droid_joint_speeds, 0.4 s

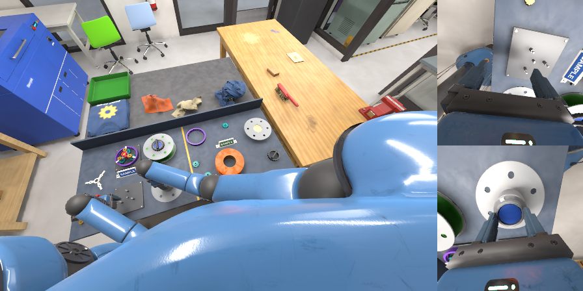R joints -54 32 52 0 -84 -38, 393 220 90, 0 0 -100, -100 -4 0, 55. L joints 46 -5 108 0 -103 -136, 305 450 117, 0 0 -100, 100 0 0, 94. Torso joints 845. Base. Camera 93 -18 913, 46 -14 -88, -29 -96 0

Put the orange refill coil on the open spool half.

[0.01, -0.02, 0.06, 0.00, -0.04, -0.01, 0.00, -0.02, -0.02, 0.02, 0.00, 0.00, 0.02, 0.00, 0.000, 0.000, 0.000, 0.000]
